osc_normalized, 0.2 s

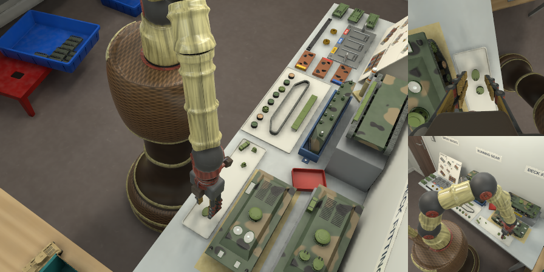R 327 -417 54, 0 0 -100, -91 41 0, 46. Base. Camera 485 -887 1089, -20 56 -80, 94 33 0

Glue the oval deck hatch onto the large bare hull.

[0.004, -0.002, -0.045, 0.000, 0.000, 0.000, 0.43, 0.000, 0.000, 0.000]
